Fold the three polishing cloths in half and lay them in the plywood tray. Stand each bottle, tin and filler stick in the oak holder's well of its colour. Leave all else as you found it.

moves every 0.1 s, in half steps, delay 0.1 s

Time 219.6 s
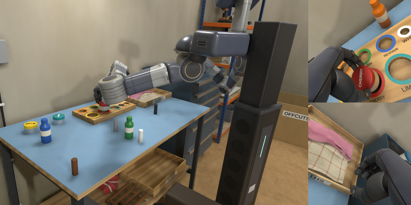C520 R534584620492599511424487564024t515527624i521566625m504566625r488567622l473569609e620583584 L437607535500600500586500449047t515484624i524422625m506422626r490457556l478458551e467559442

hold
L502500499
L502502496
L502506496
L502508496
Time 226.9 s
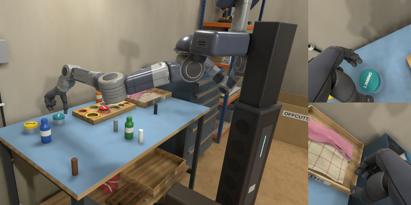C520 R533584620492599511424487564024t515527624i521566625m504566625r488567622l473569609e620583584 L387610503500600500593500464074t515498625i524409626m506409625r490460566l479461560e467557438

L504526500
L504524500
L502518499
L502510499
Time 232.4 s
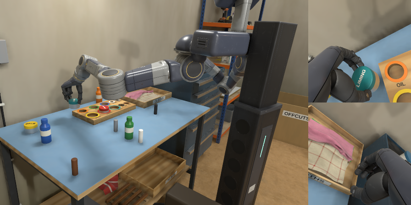C520 R533584620492599511424487564024t515527624i521566625m504566625r488567622l473569609e620583584 L406599518500600500590500457048t515486624i524423625m506423625r490457556l478458551e467552436

L562498548500508500500
L562498548500508500500
L562498548499508498500e492500523
L562498548499508498500e491494524
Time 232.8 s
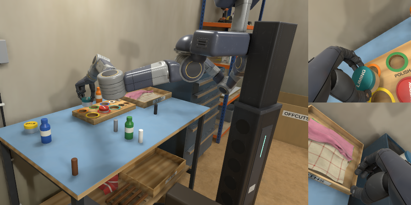C520 R533584620492599511424487564024t515527624i521566625m504566625r488567622l473569609e620583584 L419599529500600500588500452048t515486624i524423625m506423625r490457556l478458551e466553440

L561498546500508500500
L561496546500508500500
L561496546500508500500
L561498546500508500500e492500534
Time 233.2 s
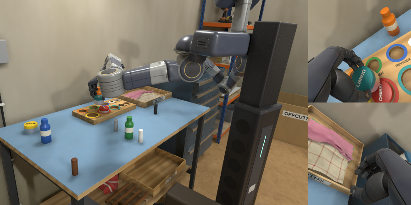C520 R534584620492599511424487564024t515527624i521566625m504566625r488567622l473569609e620583584 L433599539500600500584500447048t515486624i524423625m506423625r490457556l478458551e464553446

L556498542500506500500e493500536
L550498538500506500500e494500538
L544502532500506500500e495500528
L534506524502504499500
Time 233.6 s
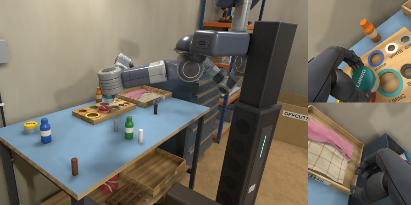C520 R534584620492599511424487564024t515527624i521566625m504566625r488567622l473569609e620583584 L444599548500600499582500443048t515486624i524423625m506423625r490457556l478458551e463553453

L523512517
L518520511500502500500
L513524506
L509524504
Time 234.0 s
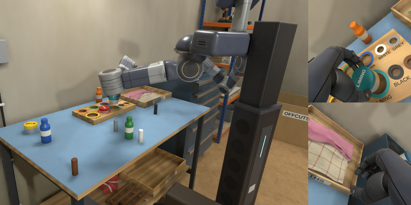C520 R534584620492599511424487564024t515527624i521566625m504566625r488567622l473569609e620583584 L448604551500600500581500441048t515486624i524423625m506423625r490457556l478458551e463556456

L505518501
L504510500
hold
hold
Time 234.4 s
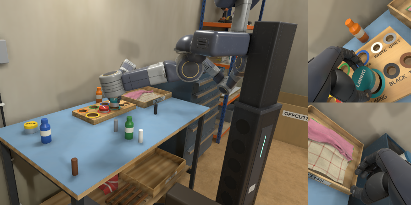C520 R534584620492599511424487564024t515527624i521566625m504566625r488567622l473569609e620583584 L448607551500600500581500441048t515486624i524423625m506423625r490457556l478458551e464558456

hold
L502500499
L501502497
L501506497
L501508497
L501510497
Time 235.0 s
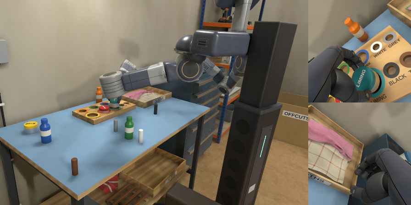C520 R534584620492599511424487564024t515527624i521566625m504566625r488567622l473569609e620583584 L448608551500600500581500441048t515486624i524423625m506423625r490457556l478458551e464559456

L502512499e499500503
L502512499
L502512499
L502510499
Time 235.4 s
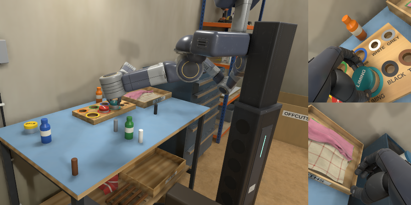C520 R534584620492599511424487564024t515527624i521566625m504566625r488567622l473569609e620583584 L448611551500600500581500441048t515486624i524423625m506423625r490457556l478458551e464559456

L502510499
L502508499
hold
L502500499
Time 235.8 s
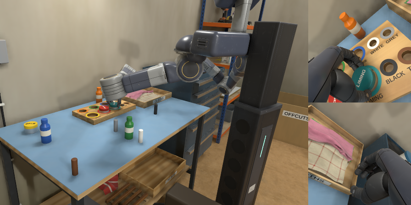C520 R534584620492599511424487564024t515527624i521566625m504566625r488567622l473569609e620583584 L448613551500600500581500441048t515486624i524423625m506423625r490457556l478458551e465561456

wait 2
Lt500489499i499506500m500506499
Lt500501500i500501500m500501500
Lt500501500i500499500m500499500
Lt500502500i500497500m500497500
Lt500503500i500496500m500496500
Lt500507500i500492500m500491500r500501502l500501501
Lt500509500i500489500m500488500r500504504l500500503
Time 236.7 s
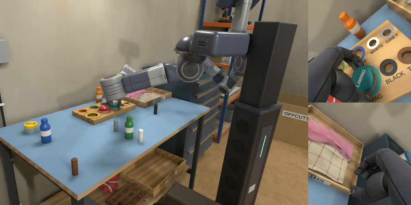C520 R534584620492599511424487564024t515527624i521566625m504566625r488567622l473569609e620583584 L448613551500600500581500441056t515490624i524419626m506419625r490457556l478458551e465561456

Lr500501505l500501504
Lt500503500r500501503
Lr500499504l501503504
Ll501502503
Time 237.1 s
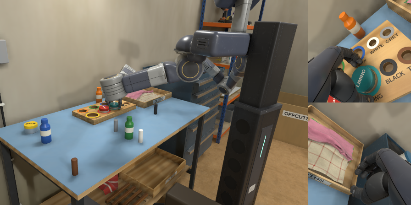C520 R534584620492599511424487564024t515527624i521566625m504566625r488567622l473569609e620583584 L448613551500600500581500441074t515498625i524409626m507409625r490459561l478459555e465561456

Lr500499503l501501503
Lr500500502
Ll500500502
L502496499r500501501l500500501
L502492499r500501501
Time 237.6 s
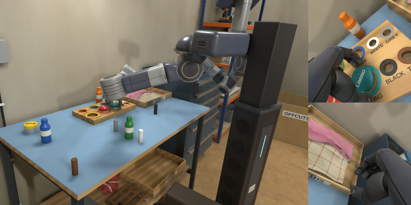C520 R534584620492599511424487564024t515527624i521566625m504566625r488567622l473569609e620583584 L448613551500600500581500441074t515498625i524409626m507408625r490459565l479461559e465561456

L502482499
L502472499
L502468499
L502468499
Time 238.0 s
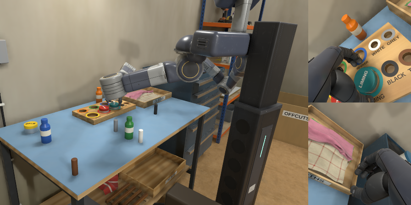C520 R534584620492599511424487564024t515527624i521566625m504566625r488567622l473569609e620583584 L448609551500600500581500441074t515498625i524409626m507408625r490460566l478461560e464559456

L502472499e494478506
L502480499e496484505
L502488499
L502494499
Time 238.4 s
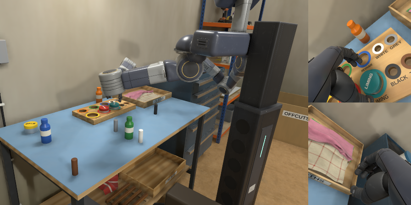C520 R534584620492599511424487564024t515527624i521566625m504566625r488567622l473569609e620583584 L448604551500600500581500441074t515498625i524409626m507408625r490460566l478461560e463556456

hold
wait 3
L501500497
hold
L502500499
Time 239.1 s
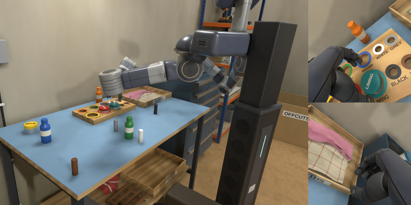C520 R534584620492599511424487564024t515527624i521566625m504566625r488567622l473569609e620583584 L448604551500600500581500441074t515498625i524409626m507408625r490460566l478461560e463556456

hold
hold
L498498497
L493498492500498500500
L485498486500496500500
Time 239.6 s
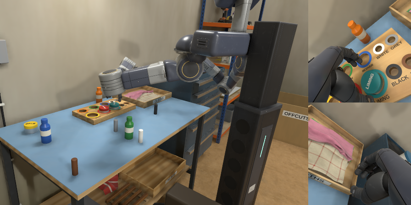C520 R534584620492599511424487564024t515527624i521566625m504566625r488567622l473569609e620583584 L447604551500600500581500442074t515498625i524409626m507408625r490460566l478461560e463556456

L477496481501496502500
L469496474501494502500
L461496467500494500500
L452494461500492500500e503494473
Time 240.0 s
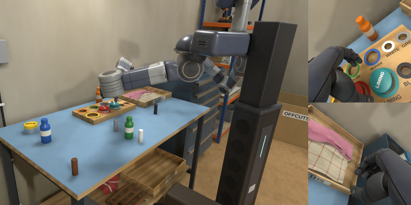C520 R534584620492599511424487564024t515527624i521566625m504566625r488567622l473569609e620583584 L440604545500600500584500445074t515498625i524409626m507408625r490460566l478461560e464556451

L446492457500492500500e502488471
L441494453500490500500e504490470
L437494451500490500500
L436492449501490502500
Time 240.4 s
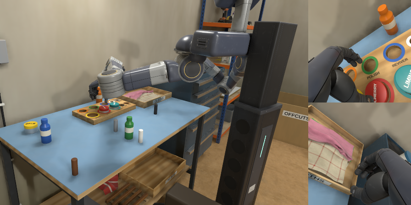C520 R534584620492599511424487564024t515527624i521566625m504566625r488567622l473569609e620583584 L426602535500600500587500451074t515498625i524409626m507408625r490460566l478461560e465554444

L436492449501490502500
L436494449500488500500e503492482
L436494449500488500500e503490485
L438492448500490500500e502490487
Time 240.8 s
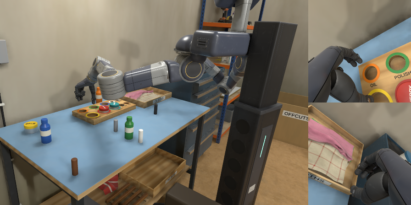C520 R534584620492599511424487564024t515527624i521566625m504566625r488567622l473569609e620583584 L412601524500600500591500459074t515498625i524409626m507408625r490460566l478461560e466553439

L440494447498490501500
L444496447499490503500
L447496447501490502500
L450498445500488500500e501496495
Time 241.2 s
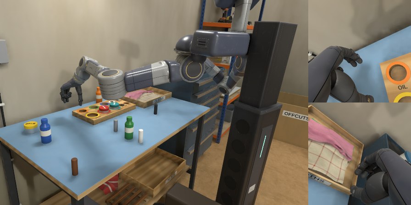C520 R533584620492599511424487564024t515527624i521566625m504566625r488567622l473569609e620583584 L398601512500600500594500466074t515498625i524409626m507408625r490460566l478461560e467553437

L452500444500488500500e501494495
L454500443501490502500e500496496
L457500444501490502500
L457500444500490500500
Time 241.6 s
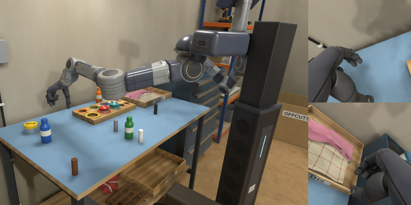C520 R533584620492599511424487564024t515527624i521566625m504566625r488567622l473569609e620583584 L387601500500600500597500474074t515498625i524409626m507408625r490460566l478461560e467552435

L456500442500488500500
L456500442498488501500
L457500444499490503500
L459500448501490502500e493488511
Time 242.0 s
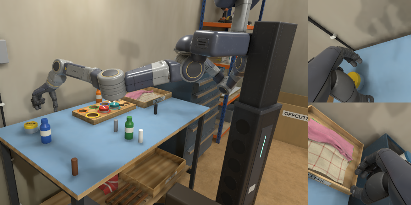C520 R533584620492599511424487564024t515527624i521566625m504566625r488567622l473569609e620583584 L377602487500600500598500482074t515498625i524409626m507408625r490460566l478461560e467552436

L461500451500490500500e492488518
L466500457498492501500
L474504467498492501500
L482512476
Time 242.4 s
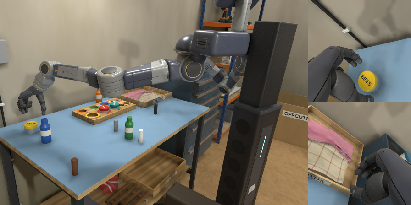C520 R533584620492599511424487564024t515527624i521566625m504566625r488567622l473569609e620583584 L368603478500600500599500489074t515498625i524409626m507408625r490460566l478461560e465551440

L491518484501498502500
L498522492
L500524496
L502526499
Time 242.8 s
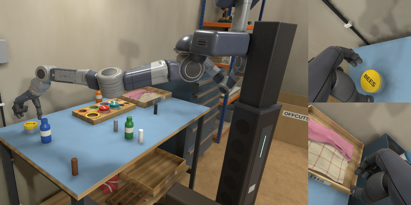C520 R533584620492599511424487564024t515527624i521566625m504566625r488567622l473569609e620583584 L367608476500600500599500490074t515498625i524409626m507408625r490460566l478461560e465553442

L503526501
L504526500
L504524500
L503516501
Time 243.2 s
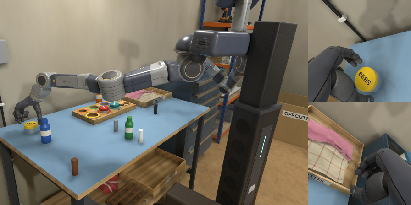C520 R533584620492599511424487564024t515527624i521566625m504566625r488567622l473569609e620583584 L367614476500600500599500490074t515498625i524409626m507408625r490460566l478461560e466556443

L503510501
hold
hold
hold
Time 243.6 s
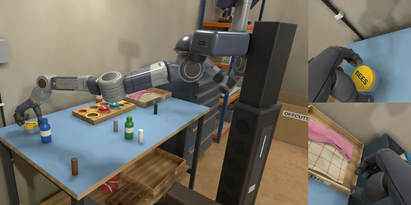C520 R533584620492599511424487564024t515527624i521566625m504566625r488567622l473569609e620583584 L367616476500600500599500490074t515498625i524409626m507408625r490460566l478461560e466557444

hold
hold
L504496500
hold
L504496500
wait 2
L502498499t500496500i500503500m500504500
L502500499i500504500m500505500
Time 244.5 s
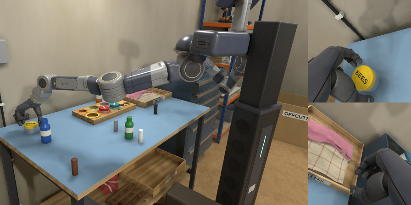C520 R533584620492599511424487564024t515527624i521566625m504566625r488567622l473569609e620583584 L367616476500600500599500490074t515498625i524409626m507409625r490460566l478461560e466557444

Lt500496500i500504500m500505500
L503498501t500496500i500504500m500505500
Lt500496500i500504500m500505500
Lt500496500i500504500m500505500
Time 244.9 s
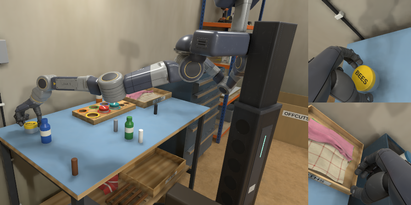C520 R533584620492599511424487564024t515527624i521566625m504566625r488567622l473569609e620583584 L367616476500600500599500490062t515492625i524415626m506415625r490460566l478461560e466557444

Lt500496500i500505500m500505500
Lt500496500i500505500m500505500
Lt500496500i500505500m500505500
Lt500496500i500505500m500505500
